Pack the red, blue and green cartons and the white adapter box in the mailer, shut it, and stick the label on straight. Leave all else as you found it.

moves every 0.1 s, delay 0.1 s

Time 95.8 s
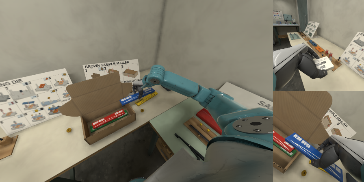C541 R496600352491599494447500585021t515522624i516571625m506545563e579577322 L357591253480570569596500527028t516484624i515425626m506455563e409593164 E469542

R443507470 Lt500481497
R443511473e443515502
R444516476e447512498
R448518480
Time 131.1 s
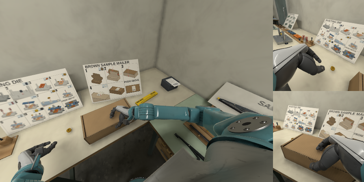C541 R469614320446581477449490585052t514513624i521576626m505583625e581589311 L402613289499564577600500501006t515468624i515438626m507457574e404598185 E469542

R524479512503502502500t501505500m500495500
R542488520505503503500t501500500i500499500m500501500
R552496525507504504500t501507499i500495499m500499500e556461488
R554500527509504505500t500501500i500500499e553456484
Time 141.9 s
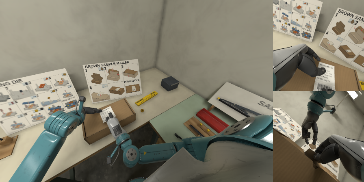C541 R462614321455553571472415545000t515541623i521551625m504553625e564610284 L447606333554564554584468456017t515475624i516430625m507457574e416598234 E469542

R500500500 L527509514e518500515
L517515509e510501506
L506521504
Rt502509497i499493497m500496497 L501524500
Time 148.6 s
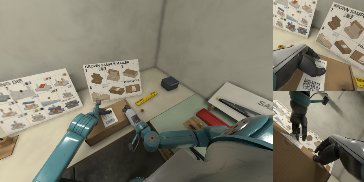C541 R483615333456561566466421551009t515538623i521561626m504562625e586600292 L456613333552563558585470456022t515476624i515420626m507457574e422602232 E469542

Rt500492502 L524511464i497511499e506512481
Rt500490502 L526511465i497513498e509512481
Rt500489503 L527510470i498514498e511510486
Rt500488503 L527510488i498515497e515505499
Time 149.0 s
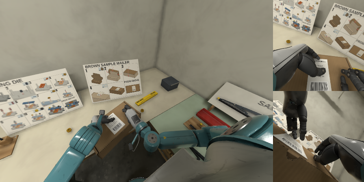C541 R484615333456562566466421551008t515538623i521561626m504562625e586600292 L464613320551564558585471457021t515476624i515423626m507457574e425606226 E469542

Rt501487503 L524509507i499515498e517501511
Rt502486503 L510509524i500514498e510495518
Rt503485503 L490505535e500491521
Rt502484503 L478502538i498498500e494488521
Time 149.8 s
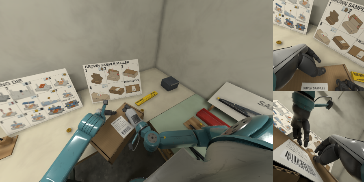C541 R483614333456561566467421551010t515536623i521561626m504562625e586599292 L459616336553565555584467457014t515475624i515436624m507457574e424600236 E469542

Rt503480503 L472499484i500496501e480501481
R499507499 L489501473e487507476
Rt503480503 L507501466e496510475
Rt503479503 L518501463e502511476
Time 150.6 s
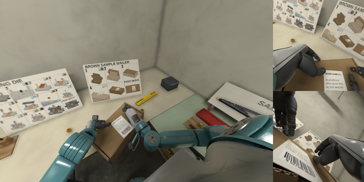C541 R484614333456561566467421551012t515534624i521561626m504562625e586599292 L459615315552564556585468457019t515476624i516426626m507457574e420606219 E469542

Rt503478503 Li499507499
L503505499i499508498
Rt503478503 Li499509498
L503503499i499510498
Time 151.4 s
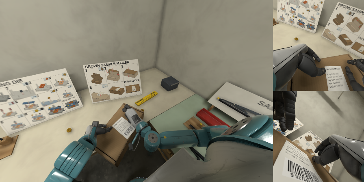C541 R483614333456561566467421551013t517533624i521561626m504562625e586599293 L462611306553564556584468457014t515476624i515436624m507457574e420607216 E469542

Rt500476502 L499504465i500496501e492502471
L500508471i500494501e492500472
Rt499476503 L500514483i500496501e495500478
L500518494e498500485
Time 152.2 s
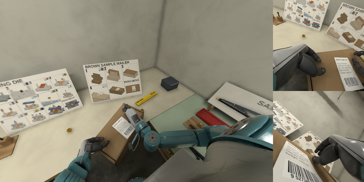C541 R483614333456561566467421551014t516533624i521561626m504562625e586600293 L460615295552564557585469457013t515476624i517438624m507457574e417607204 E469542

R496510508t499476502 L492507512i497490502
R495511509t499476502 L490506514i497486503
R494511510t498477502 L489506515i496482504
R494511509 L488506514i496479504
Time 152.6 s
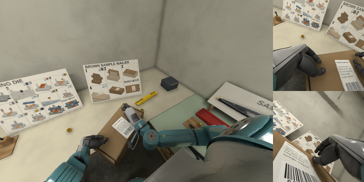C541 R482613335456561566467421551015t516532624i521561626m504562625e585600294 L457616299553564556584468457011t515475624i516442622m507457574e415607206 E469542

R495511509 L488506514i496477504
R495511509t498478502 L488506513i496475504
Li496473503
L495507505i496471503e497498502
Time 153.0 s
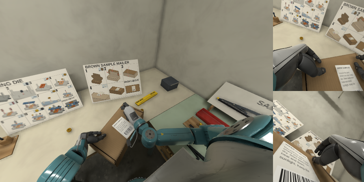C541 R481614337456561566467421551015t516532625i521561626m504562625e584600295 L454615303553563556584468456013t515475624i516438624m507457574e414606208 E469542

L497509503i496472502
Rt498478502 Li496472501
Rt498479502 Li496471501
R498511504 L497510504i496470501
R497511505 L496510505i496469501 B498500500
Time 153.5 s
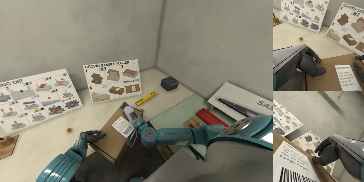C541 R480614337456561566467421551014t515532624i521561626m504562625e583600295 L454615303553563556584468456014t515476624i516436624m507457574e413605208 E469542

R496511507 L494510507i495468501 B496500500
R495510509t498479502 L493510509i495466500 B494500500
R495510510 L492510511i495466500 B493500500
R494511511 L492510512i495465500 B491500500
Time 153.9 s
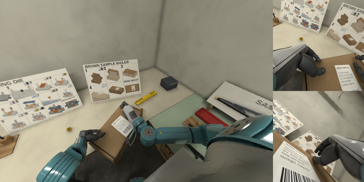C541 R479614339456561566467421551014t515533624i521561626m504562625e582600296 L453615305553563556584468456014t515476624i516435624m507457574e413605210 E469542

R493510513 L491510513i495464499 B490500500
R492510514t498479502e492500507 L490511513 B489500500
R492510515 L489512515i495465499 B488500500
R492511516 L488512516 B487500500
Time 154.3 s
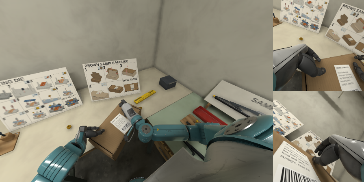C541 R476614344456561566467421551014t515532624i521561626m504562625e579600298 L451614309553563556584468456016t515476624i516433625m507457574e412604212 E469542

R491511516t498480502 L488512517 B486500500
R490510517t498480502 L487512518 B485500500
R490510518 L487512518e497496510 B484500500
R490510518 L487512518e497496510 B484500500
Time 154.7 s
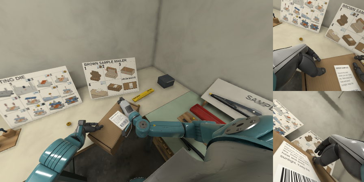C541 R473614349456561566467421551014t515532624i521561626m504562625e576600301 L447614315553563556584468456016t515476624i516432625m507457574e411603216 E469542

R490511518t498481502 L487512518i494466498e498496510 B484500500
R490511517 L487513518e499497509 B484500500
R490511518 L486513518e499497510 B484500500
R490510517 L486513518e500497509 B484500500
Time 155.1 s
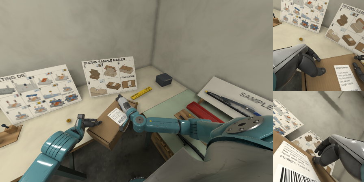C541 R469614355456561566467421551014t515532624i521561626m504562625e571600303 L444614321553563556584469456016t515476624i515432625m507457574e410601220 E469542

R490510517t498482503 L487513517e500497509 B484500500
R491510516 L487513516 B485500500
R492511515 L488513516 B486500500
R492510515 L488513515 B487500500
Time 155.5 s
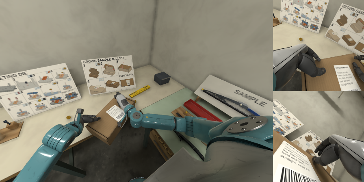C541 R466614361456561566467421551013t515533624i521561626m504562625e568600305 L440614326553563556584469456017t515476624i515431625m507457574e410600224 E469542

R492510514 L489513514 B488500500
R493510513 L489513513 B489500500
R494510512 L490513511 B491500501
R494510510 L491513510 B492500501
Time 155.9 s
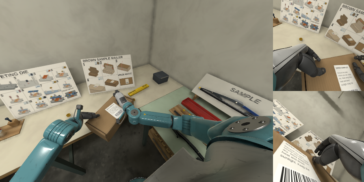C541 R464614365456561566467421551014t516533624i521561626m504562625e564599307 L438614331553563556584469456017t515476624i515431625m507457574e410598227 E469542

R495511509 L491513509 B493500500
R496511507 L492513507 B495500500
R497511506 L493513506 B497500500
hold
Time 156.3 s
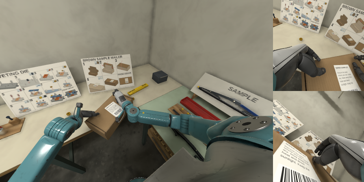C541 R462614367456561566467421551014t515533624i521561626m504562625e563599307 L437614333553563556584469456017t515476624i515430625m507457574e410598228 E469542

Li495468498
R498511503
hold
Li495469498
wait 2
R498504503500500500500 L500491501500500500500
R498505503 L504481498i495470499
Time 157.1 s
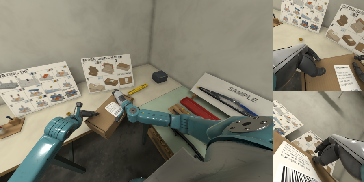C541 R462614367456561566467421551014t515532624i521561626m504562625e563599308 L436614333553563557584469456020t515476624i515425626m507457574e410598228 E469542

R499508502 L519481489504502499500i500505501
Rt499485501 L533493475507503499500i503525502e506511480
R500510501 L542500467509504499500i504527501e510517471
Rt498485501 L545501465510504499500e514518469
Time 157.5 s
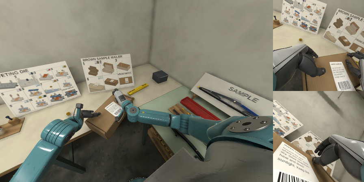C541 R462613367455560566468420551016t515531624i521561626m504562625e563599307 L446608325555559559583472452023t515476624i513419626m507457574e412602221 E469542

L546501465510505499500i501507499
R500509501t498485502 L546501465510505500500
Rt498486502 L546502465510504500500e522515467
Rt499486502 L543506468509504499500i500501500e521512467
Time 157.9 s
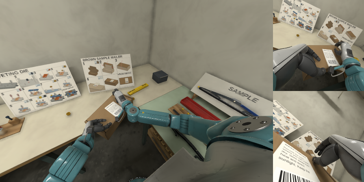C541 R462613367455560566468420551015t515532624i521561626m504562625e563599307 L466608310559550564579480443017t515475624i515430625m507457574e421609208 E469542

L532519482506503499500e517508474
L520532496503502499500e513505482
Rt499487503 L511540506e509503490
L505541509e508503495
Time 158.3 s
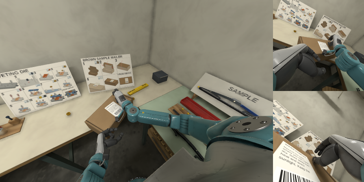C541 R462614367455560566468420551015t515532624i521561626m504562625e563599307 L479616303562544565577484438017t515476624i515431626m507457574e427611200 E469542

L502536509500500500500e507502498
L500528508e505502500
Rt499486502 L492516507e497499502
L482505507e488496502
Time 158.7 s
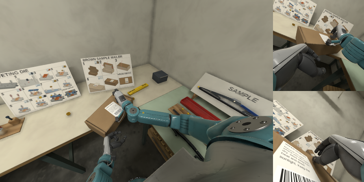C541 R462614367455560566467420551013t515533624i521561626m504562625e563599307 L479630306562544565577484438017t515476624i515431626m507457574e429612200 E469542

L476500505e482494500
L475499502e481494498
R500507500t498485502 L474499502e481493498
Rt497484502 L475498503e481492499
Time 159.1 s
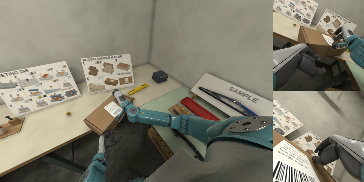C541 R462614367455560566468420551012t516534624i521561626m504562625e563599306 L470630308562544565577484438017t515476624i515431625m507457574e421609199 E469542

L475499504e481492500
L475498505i500499500e482492501
Rt497483502 L475499506e483491501
L476499507e484491503
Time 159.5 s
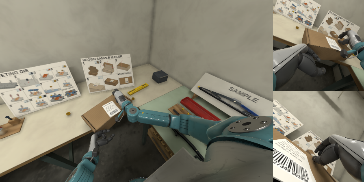C541 R462614367455560566468420551012t515534624i521561626m504562625e563599306 L460629309562544565577484438016t515475624i515432625m507457574e414606199 E469542

L476499508i500498500e484491504
L477498509e485491505
Rt498483502 L478498510e487491506
Rt498482502 L480498510i500498500e488492506
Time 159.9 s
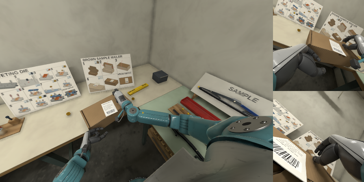C541 R462614368455560566468420551013t515534624i521561626m504562625e563599306 L450628312562544565577484438016t515475624i515431625m507457574e408602201 E469542

L487499507e492495504
Le497498502
hold
Rt498482502
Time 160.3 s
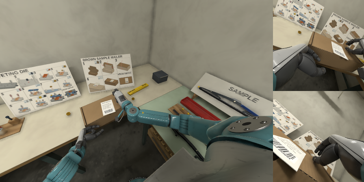C541 R462614368455560566468420551013t515533624i521561626m504562625e563599306 L446628315562544565577484438016t515475624i515431625m507457574e406601202 E469542

R500505499t498479502i500503500m500503500 Li499498500
R501496498t498472501i500509500m500508500
R502486495499500499500t499465499i500514500m500514500 Li499497500
R507485484498504498500t499464497i500514500m500514500 L500501500500500500500i500497500
R512490472498508498500t500472496
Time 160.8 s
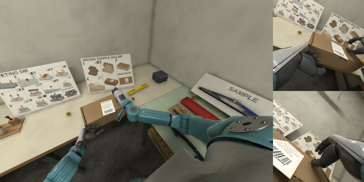C541 R463609366456561566468421552045t514512625i521572626m504572625e564599307 L446628315561544565577484438017t515475624i515430625m507457574e406601202 E469542

R514496464498510498500t502483497e503510484
R514500462498510498500t501491498e500512482 Li500499500
R509505464498508498500t502500499e497513480
R502510466t501506500e496512480 Li500500501
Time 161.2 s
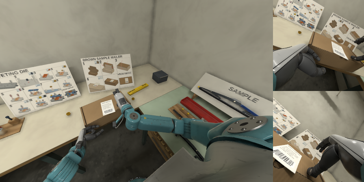C541 R469607352467564569473423558067t515497622i521578626m504579625e565603299 L446628314561544566577484438017t515475624i515429625m507457574e406601201 E469542

R496514469t502508499e493511482
R491518473500501500500t502505499e491510483 Li500501500
R486520479t503500500 Li500502499
R482520485t504495501
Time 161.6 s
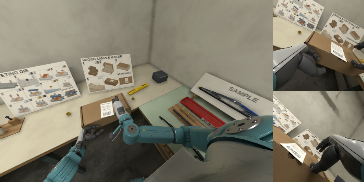C541 R467612341469564570474423559047t512516621i521578626m504579625e561607293 L446628314561544565577484438017t515475624i515430626m507457574e406601202 E469542

R481521488t506491502
R481523492t509487502 L498501502
R484520498499500500500t512482503 L496501505
R486518505499501500500t513477504 L493501508
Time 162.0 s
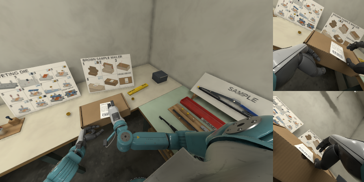C541 R461615338469564571474423558031t507532617i521578626m504579625e555609291 L445628315561544566577484438016t515475624i515431625m507457574e405601203 E469542

R487517509498502500500t514473505 L492501510
R488516510t515469506 L492501510
R490516511499502500500t515466505 L493501510
R490517512500503500500t517465505 L492501511
